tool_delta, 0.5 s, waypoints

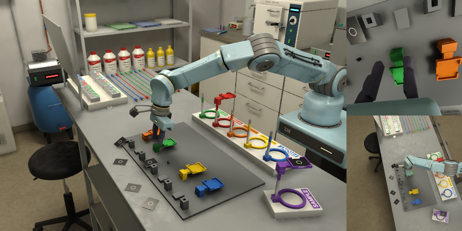R -71 550 958, -20 97 -12, -49 1 87, 36. Base. Camera 612, 0 44 90, 100 1 0

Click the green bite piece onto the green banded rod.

R494497531500501500500
